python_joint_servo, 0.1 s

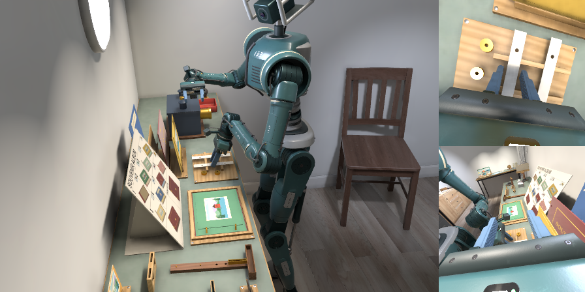R joints 18 44 -23 115 -62 61 -63, 379 -81 276, -1 99 -17, 100 1 0, 60. L joints 16 21 -67 119 0 -96 69, 320 45 27, 42 0 -91, 1 -100 1, 34. Torso joints 496. Base. Camera 402 1633 909, -6 -89 -45, -99 9 -5
right.servo_j([0.306, 0.776, -0.401, 2.012, -1.087, 1.066, -1.104])
right.gripper.move(0.060)
left.servo_j([0.279, 0.375, -1.169, 2.074, 0.004, -1.672, 1.212])
left.gripper.move(0.034)
torso.move(0.496)
base.move(0.000, 0.000, 0.000)

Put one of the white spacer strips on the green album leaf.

left.servo_j([0.277, 0.376, -1.170, 2.070, 0.003, -1.665, 1.213])
